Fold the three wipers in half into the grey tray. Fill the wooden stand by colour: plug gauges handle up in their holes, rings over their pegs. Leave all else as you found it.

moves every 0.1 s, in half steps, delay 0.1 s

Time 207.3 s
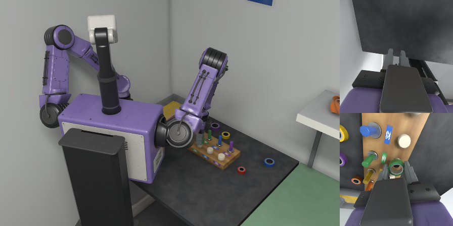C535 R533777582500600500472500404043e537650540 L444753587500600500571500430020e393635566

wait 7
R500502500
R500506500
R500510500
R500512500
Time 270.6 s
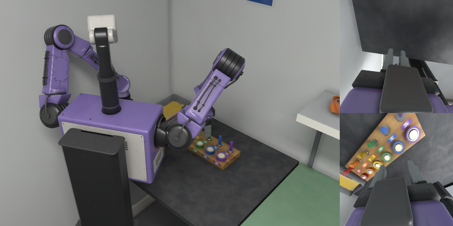C535 R534754574504600501533500406062e548640516 L444753587500600500571500430020e393634566

R464474521499482507500
R479486511499490504500
hold
hold
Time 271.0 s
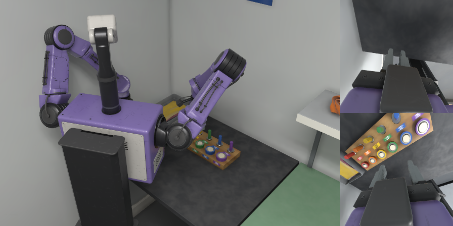C535 R528750578500600500543500410062e549641516 L444753587500600500571500430020e393634566

hold
R500500500500500500532 L500500500500500500540
L500500500500500500540
L500500500500500500540
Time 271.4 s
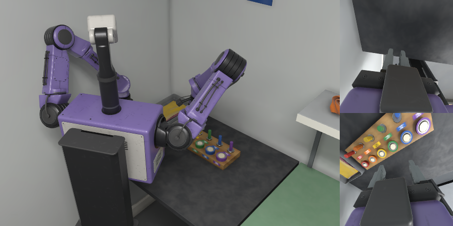C535 R528750578500600500543500410093e549641516 L444753587500600500571500430038e393635566

L500500500500500500540
hold
hold
hold
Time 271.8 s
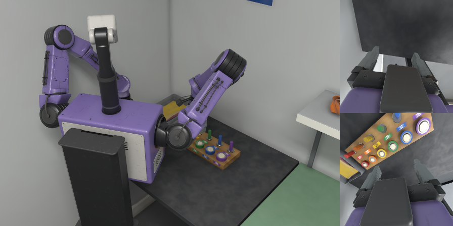C535 R528750578500600500543500410094e549641516 L444753587500600500571500430093e393635566

hold
hold
hold
hold
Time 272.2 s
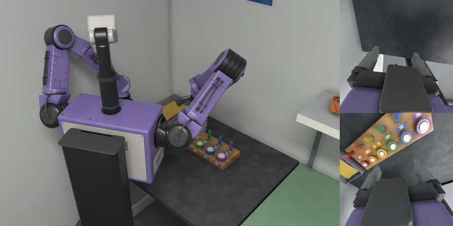C535 R528750578500600500543500410094e549641516 L444753587500600500571500430093e393635566

hold
hold
hold
hold
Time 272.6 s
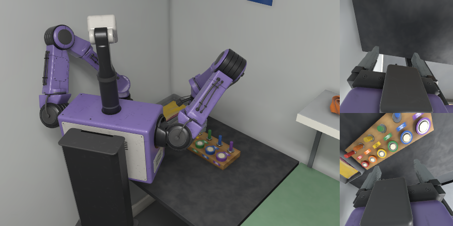C535 R528750578500600500543500410094e549641516 L444753587500600500571500430093e393635566

done
